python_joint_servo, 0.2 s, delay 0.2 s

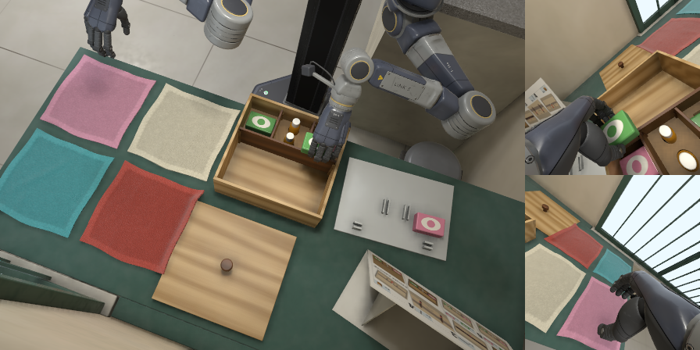R joints -7 105 74 98 -70 -103 -86, 439 -432 242, 0 0 -100, 100 0 0, 62, tips 15 8 125, 21 85 125, 4 86 125, -12 86 122, -28 89 109. L joints 44 86 -76 122 57 -96 74, 440 136 152, 0 0 -100, -100 -5 0, 46, tips 15 -16 124, 21 -78 125, 4 -77 126, -12 -76 122, -27 -73 109. Torso joints 505. Base. Camera 949 132 1130, -35 -9 -93, -40 91 7
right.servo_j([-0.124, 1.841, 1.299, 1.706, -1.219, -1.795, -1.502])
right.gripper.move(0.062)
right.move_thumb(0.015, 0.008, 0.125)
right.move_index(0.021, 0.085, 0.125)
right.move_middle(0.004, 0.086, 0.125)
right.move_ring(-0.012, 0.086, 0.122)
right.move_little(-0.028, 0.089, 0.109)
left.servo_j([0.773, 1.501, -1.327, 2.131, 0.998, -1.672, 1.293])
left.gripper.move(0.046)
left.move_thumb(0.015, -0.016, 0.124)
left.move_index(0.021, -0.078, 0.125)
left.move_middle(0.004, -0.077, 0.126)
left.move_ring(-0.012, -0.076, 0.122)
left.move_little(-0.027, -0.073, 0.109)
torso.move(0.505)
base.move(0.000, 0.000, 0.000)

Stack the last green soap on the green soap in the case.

right.servo_j([-0.124, 1.839, 1.303, 1.708, -1.217, -1.793, -1.505])
right.gripper.move(0.063)
right.move_index(0.021, 0.085, 0.126)
right.move_little(-0.028, 0.090, 0.109)
left.servo_j([0.489, 1.545, -1.365, 2.085, 0.988, -1.766, 1.504])
left.gripper.move(0.031)
left.move_thumb(0.017, -0.054, 0.112)
left.move_index(0.021, -0.056, 0.121)
left.move_middle(0.005, -0.063, 0.122)
left.move_ring(-0.012, -0.070, 0.121)
torso.move(0.507)
